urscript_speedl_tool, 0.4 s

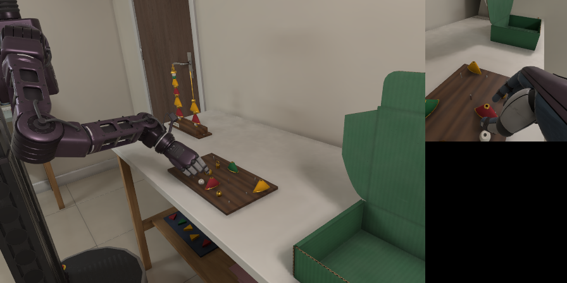R -65 388 757, 46 82 35, 60 1 -80, 16, tips 13 19 105, 13 59 105, 5 36 62, -8 33 56, -18 33 50. Base. Camera 458, -3 38 93, 100 9 0

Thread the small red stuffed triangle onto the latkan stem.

speedl(in_tool([-0.021, 0.029, -0.002, -0.09, 0.00, 0.11]), a=5)
rq_move(206)
set_thumb([0.000, 0.000, 0.000])
set_index([0.000, 0.000, 0.000])
set_middle([0.000, 0.000, 0.000])
set_ring([0.000, 0.000, 0.000])
set_little([0.000, 0.000, 0.000])
set_base([0.000, 0.000, 0.000])
